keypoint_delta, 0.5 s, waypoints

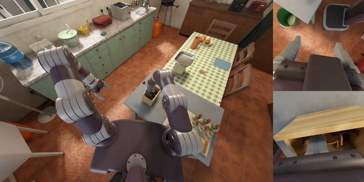R 136 860 481, 0 100 0, 61 0 79, 3. L -253 644 378, 39 92 -9, -24 0 -97, 94. Base. Camera 950, 0 85 53, 100 0 0

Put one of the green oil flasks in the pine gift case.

R499493501494500491508500509 L500500500500500500500500500 B500500500
